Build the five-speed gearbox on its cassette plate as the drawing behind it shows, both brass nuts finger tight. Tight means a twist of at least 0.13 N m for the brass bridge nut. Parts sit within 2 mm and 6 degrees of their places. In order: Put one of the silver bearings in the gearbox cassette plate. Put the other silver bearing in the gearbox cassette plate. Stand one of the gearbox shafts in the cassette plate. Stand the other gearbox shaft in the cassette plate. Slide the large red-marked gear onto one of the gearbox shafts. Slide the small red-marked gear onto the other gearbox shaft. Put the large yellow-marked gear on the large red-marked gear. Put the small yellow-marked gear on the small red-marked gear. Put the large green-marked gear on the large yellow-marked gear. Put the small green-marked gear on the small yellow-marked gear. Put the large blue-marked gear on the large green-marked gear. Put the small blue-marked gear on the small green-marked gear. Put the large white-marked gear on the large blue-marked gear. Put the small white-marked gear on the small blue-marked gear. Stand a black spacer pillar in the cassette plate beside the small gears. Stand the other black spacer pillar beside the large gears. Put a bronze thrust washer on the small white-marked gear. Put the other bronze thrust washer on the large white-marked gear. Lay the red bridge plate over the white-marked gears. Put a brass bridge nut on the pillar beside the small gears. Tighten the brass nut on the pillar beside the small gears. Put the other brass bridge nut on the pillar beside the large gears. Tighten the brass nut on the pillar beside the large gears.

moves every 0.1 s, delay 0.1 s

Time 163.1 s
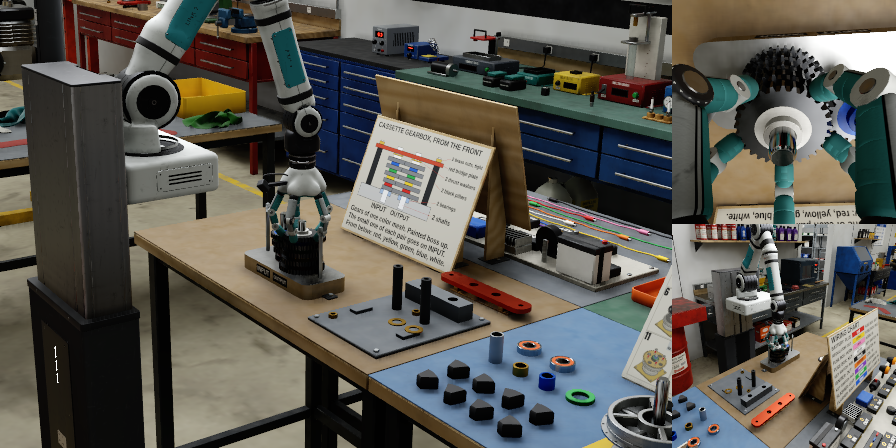C517 R486670785500600500536500593071t500455646i542487646m525535646r475535646l458486646e451513769

Rt500496500i503499500m502503500r498503500l497499500
Rr498502500l497499500
Rt500499500i502499500m502503500r498502500
Ri502499500
Rt500500501
Rr499501500
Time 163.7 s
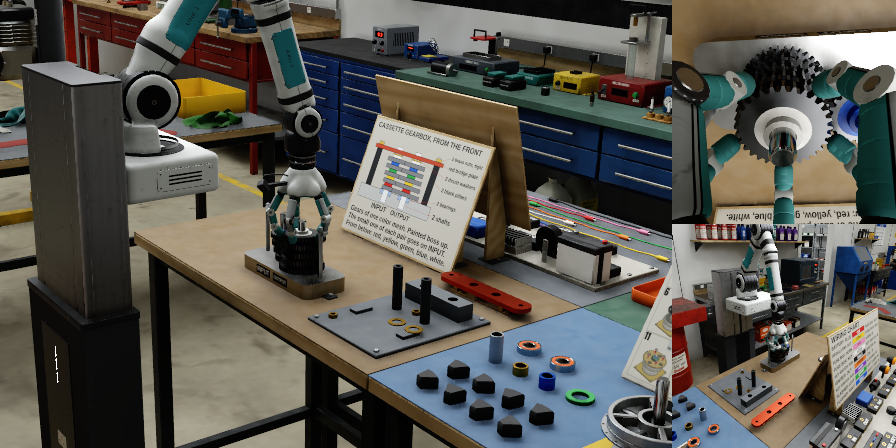C517 R486670785500600500536500593079t500452646i545485646m528539646r472538646l455485646e451513769

Rt500499500
Rr500501501l499500501
R499497499t500502500i499500501m499499501r501499501l501500501
R499486499t500504500i496501500m498497500r502497500l504501500
R500475500t500509498i488504497m493490497r507490497l512504497
R499470506t500502500i497501500m498498500r502498500l503501500
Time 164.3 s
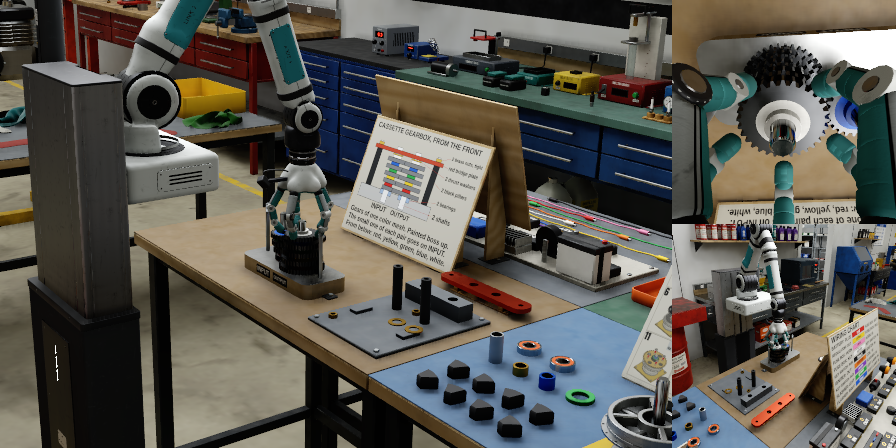C517 R486666785500600500536500593075t500454647i544486647m527537646r473537646l457486646e449512768

R500471515t500497501i503499501m502502501r499502501l497499501
R502480529500499500500
R502492540501498500500
R502503547500498501500
